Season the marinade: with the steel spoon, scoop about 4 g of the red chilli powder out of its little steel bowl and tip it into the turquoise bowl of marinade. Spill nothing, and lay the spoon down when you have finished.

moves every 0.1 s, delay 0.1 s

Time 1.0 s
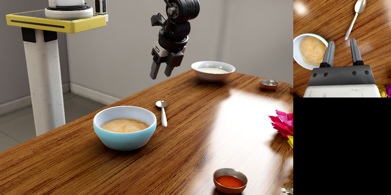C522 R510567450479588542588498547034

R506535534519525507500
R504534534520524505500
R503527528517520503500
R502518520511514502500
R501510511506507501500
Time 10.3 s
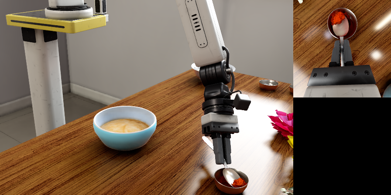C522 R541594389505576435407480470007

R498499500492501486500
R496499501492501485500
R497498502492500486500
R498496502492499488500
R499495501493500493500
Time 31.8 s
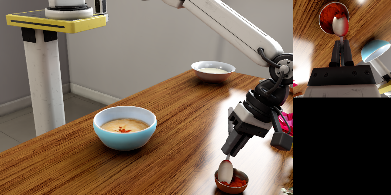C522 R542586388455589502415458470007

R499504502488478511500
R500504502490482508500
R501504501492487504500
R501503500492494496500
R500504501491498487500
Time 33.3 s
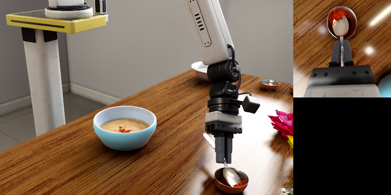C522 R541594390496580440409472469007

R502500500494500489500
R502500500494500488500
R501500501493500487500
R498499501492500485500
R497498501492500485500
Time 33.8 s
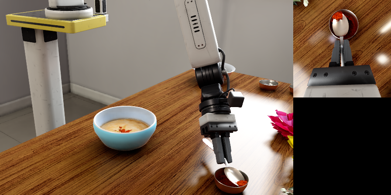C522 R541594390512572432405488471007

R497497501492500486500
R498496501492500489500
R499496501493500493500
R500495501495500496500
hold
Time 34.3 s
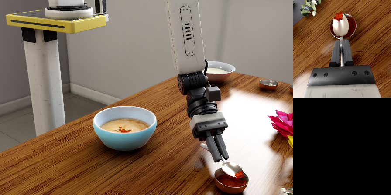C522 R540592391526557422404504471007

R500499500499500500500
hold
hold
hold
hold
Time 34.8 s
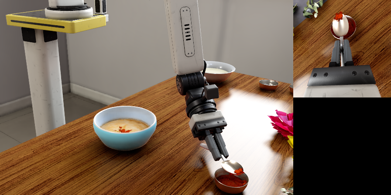C522 R540591391527555421404504471007

hold
R496496504500503500500
R491491510500507500500
R485484519501513500500
R478479526501518499500
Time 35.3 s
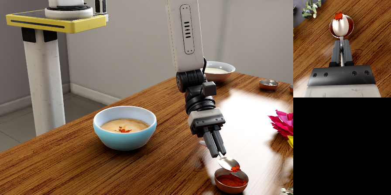C522 R538590393523555420403505475007

R474476530501521499500
R472477532501522500500
R470483533501523500500
R468490532501525499500
R466496531501526499500
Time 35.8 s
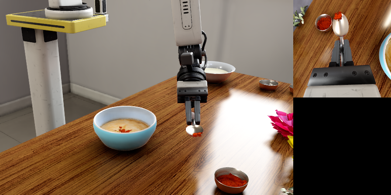C522 R525579409493557418401506512007

R465499531501527499500
R465501532501527499500
R466501532501527499500
R468500529503525500500
R472499525506522500500
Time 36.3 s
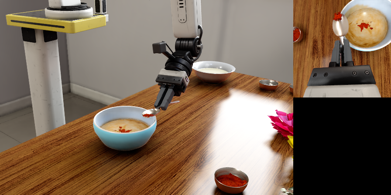C522 R507578426457559431418507557007

R482498516512515501500
R490496506519508501500
R496494499524503501500
R499493497526501501500
R500493496527500501500
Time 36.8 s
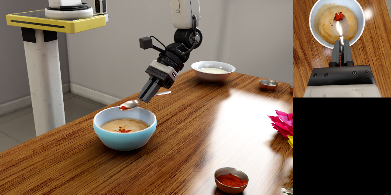C522 R498576433442572461434488574007

R500493496527499501500
R501494495527499500500
R500495495527500501500
R500496495527500501500
R500496494527499501500
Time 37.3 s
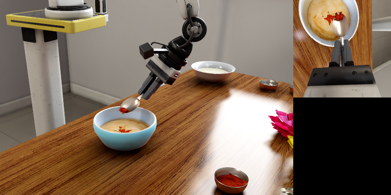C522 R498573430441581499435453560007

R500496493527499501500
R500496493527500501500
R500497492527500500500
R500497491526500500500
R500497492526500501500
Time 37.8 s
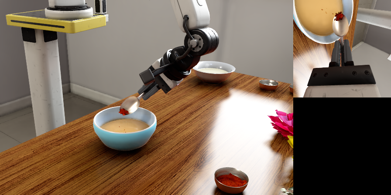C522 R498571427441571538435430530007

R500497492524499501500
R499497494518499500500
R499498496511500500500
R500499498505500500500
R500500499502500501500
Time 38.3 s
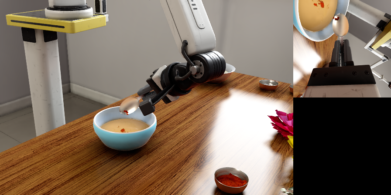C522 R498569423440552561436424502007

R500500500
R500500500500500500500
hold
hold
hold
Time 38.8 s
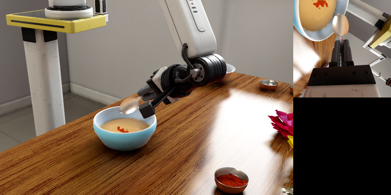C522 R498569423440551562436423501007

hold
R503499497498504499500
R506497493495509499500
R511495486492517498500
R515493481489524496500
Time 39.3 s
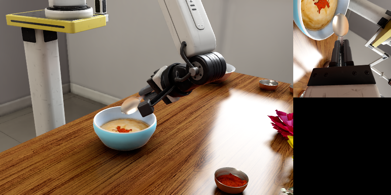C522 R499568421444553563435424507007

R517492478487527495500
R518491476486529495500
R519492475486529496500
R519492476486529496500
R520494477485529498500
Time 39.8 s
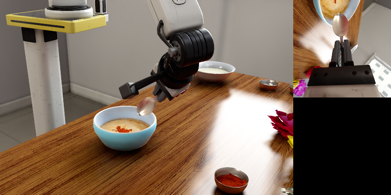C522 R508564410482572567445436554007

R520495479485530500500
R520497480486530502500
R519498480486529503500
R520499481486529503500
R519499481486529503500
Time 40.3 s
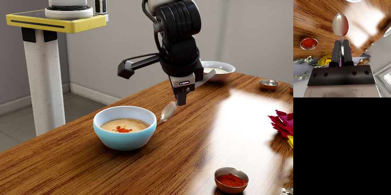C522 R519562398513588546486456588007

R519498480486529504500
R519498480485529504500
R519501480486529504500
R518504481487529505500
R518509482489527506500
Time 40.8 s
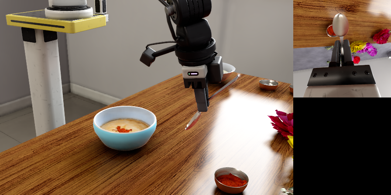C522 R529562388522597511538481591007

R518514484490525507500
R517516485491524507500
R517517486492523507500
R516517486493522507500
R517518485492524508500
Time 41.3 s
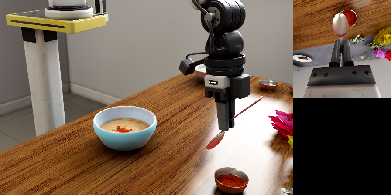C522 R538569379509599486575503566007

R518519484491526509500
R516517487492522508500
R510511491494516505500
R505505496497509502500
R502502499
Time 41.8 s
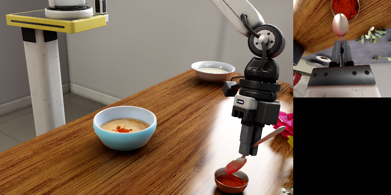C522 R546577372487596474593521531007

hold
hold
R500506500
R501511500
R501513500
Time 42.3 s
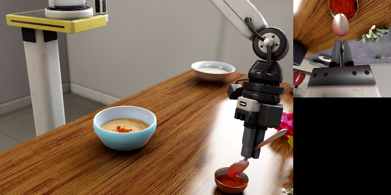C522 R547579372486595473593522529007

R501512499
R500511499
R499508500500501500500
R496504501500506500500
R493501502500513500500
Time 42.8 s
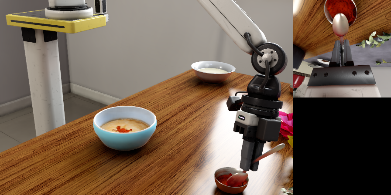C522 R547585372486595474593522528007

R489500503500521500500
R488500504500528500500
R489500504500531500500
R490500504500531500500
R491500504500530500500
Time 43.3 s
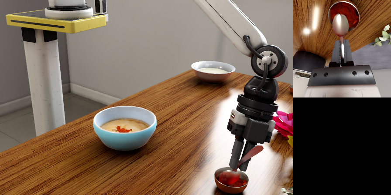C522 R542585373477595481597522489007

R493500504500531500500
R493500504500531500500
R494500504500531500500
R495500505500530500500
R495500506500530500500
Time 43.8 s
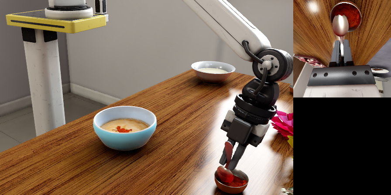C522 R538585375470595497576522438007

R496500506500531500500
R497500507500531500500
R498500507500531500500
R498500507500531500500
R499500507500531500500
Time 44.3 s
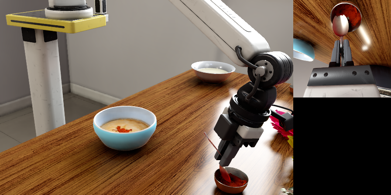C522 R536585379473595513531522407007

R500500507500530500500
R501500506503529499500
R501501505507527498500
R499503502511525495500
R498503501513523493500
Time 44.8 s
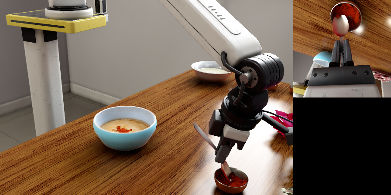C522 R536585382485594530479526406007

R498504500514522491500
R499505500513522489500
R498505501511522487500
R498505501509521487500
R499504500506517489500
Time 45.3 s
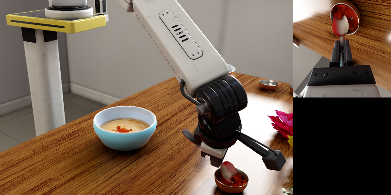C522 R535587383519584551451553431007

R499503499503512491500
R499503500495507492500
R499504501486502492500
R498505502480500492500
R498506502476500492500
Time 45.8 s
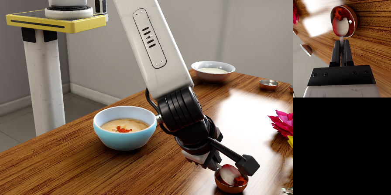C522 R535589383543580542449560439007

R497506502476500492500
R497507502478500492500
R498507501480500493500
R499506500482499494500
R499504499485499495500
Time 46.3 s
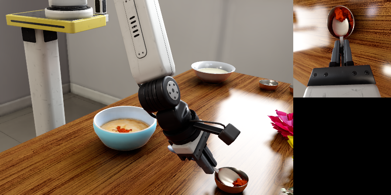C522 R534593384556583508456538419007

R500503500489500496500
R500501500491500496500
R500500499490500496500
R500500498488500495500
R500500498487500495500
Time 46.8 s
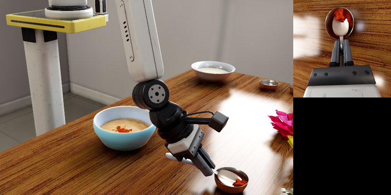C522 R533594383562578491458522412007

R499499499486499495500
R499499502484499494500
R499499504484500493500
R499497503485500493500
R499496502488500493500
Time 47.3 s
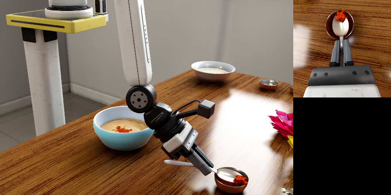C522 R533594384570566472460503408007

R500495501493500494500
R500495501497500496500
R500497500499500498500
hold
hold
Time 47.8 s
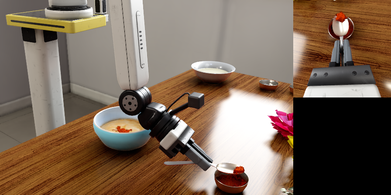C522 R532591384575556464460495409007

hold
hold
R495497501500496500500
R489493503500492500500
R480487505500485500500
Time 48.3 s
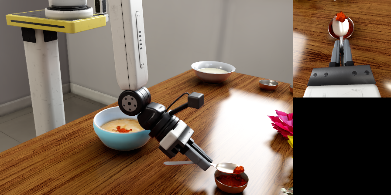C522 R532591385576556466462495408007

R473483508500479500500
R469480508500477500500
R467480509500476501500
R467482510500474501500
R468485512500473501500
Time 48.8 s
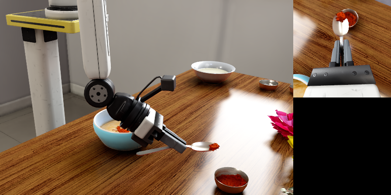C522 R518582388583556494496495400007

R471491513500473501500
R474496514500472500500
R475500515500472500500
R475501515500473501500
R475501515500473501500
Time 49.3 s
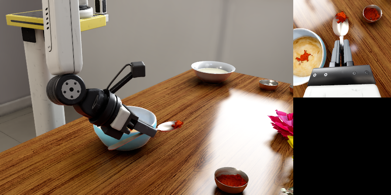C522 R503578395575556534545494411007

R475501515500473501500
R475501514500473501500
R475501514500473501500
R476500513499474501500
R478499511497476503500
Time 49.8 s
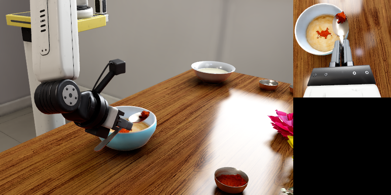C522 R489578403549558565582495443007

R485497509494482507500
R492494507489489512500
R498491506484495516500
R502490504482498518500
R503490503481500518500
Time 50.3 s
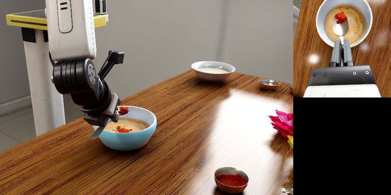C522 R482576407519573565595504468007

R504490503480500518500
R504491504481500519500
R505492505481500519500
R505493505481500518500
R505493506480500518500
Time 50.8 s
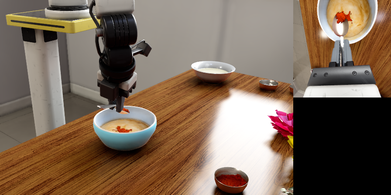C522 R484571410489593535590524463007

R506493506480501519500
R507494507480501519500
R508495508481501518500
R508496508481500518500
R508496508480500518500
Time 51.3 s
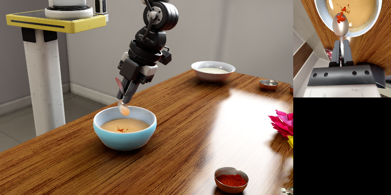C522 R488568413457590502579538452007

R508495508481500517500
R506495506485501514500
R504497504489501510500
R502499502494500505500
hold
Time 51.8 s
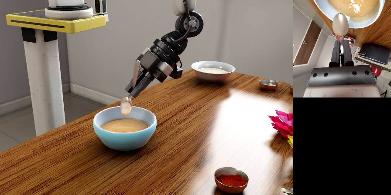C522 R491566417435572477568542440007

hold
hold
hold
hold
R501499505504499497500
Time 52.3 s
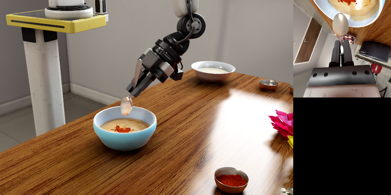C522 R492566417434571476567542439007

R503497511508498494500
R506495520514496488500
R508494529520495483500
R510496533524494481500
R512499534525493481500
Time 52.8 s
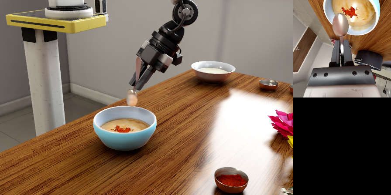C522 R494564425448584488577541451007

R513503534525493482500
R513507533525494483500
R513511532525494484500
R514514533525493484500
R515518534525493484500
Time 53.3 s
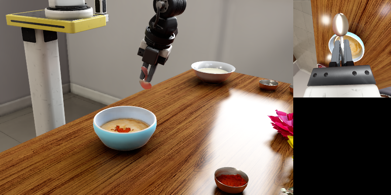C522 R501566443477594525593529477007

R516526535525494485500
R517535535525494487500
R517540535524494488500
R515541532522495489500
R512540525517496491500
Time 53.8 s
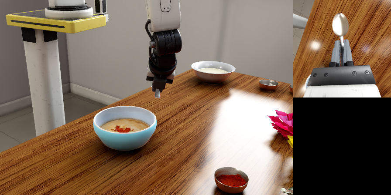C522 R509581461494578563599510497007

R508534516511497494500
R504525508505499497500
R501517502502500499500
R500510500
R500504500
